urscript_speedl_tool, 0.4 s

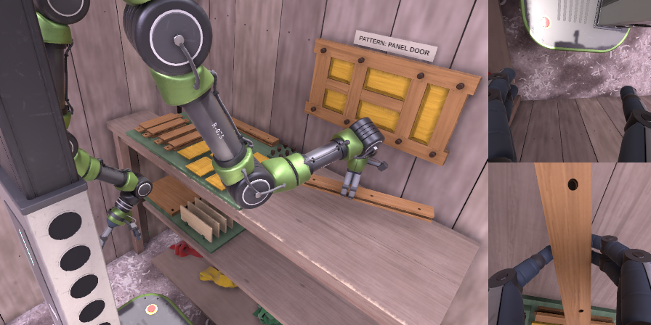R 358 638 855, -2 100 0, -38 -1 -93, 35, tips 0 -25 144, 12 27 146, -12 27 146. L -414 956 903, -12 98 -12, -69 -18 -70, 126, tips 0 75 145, 12 -74 147, -12 -74 147. Base. Camera 1574, 3 54 84, 100 -5 0

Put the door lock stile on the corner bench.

speedl(in_tool([0.103, -0.121, 0.061, -0.01, -0.01, 0.61]), a=5) # right
rq_move(214) # right
set_thumb([0.000, 0.000, 0.000]) # right
set_index([0.000, 0.000, 0.000]) # right
set_middle([0.000, 0.000, 0.000]) # right
speedl(in_tool([0.000, 0.000, 0.000, 0.00, 0.00, 0.00]), a=5) # left
rq_move(0) # left
set_thumb([0.000, 0.000, 0.000]) # left
set_index([0.000, 0.000, 0.000]) # left
set_middle([0.000, 0.000, 0.000]) # left
set_base([0.000, 0.000, 0.000])
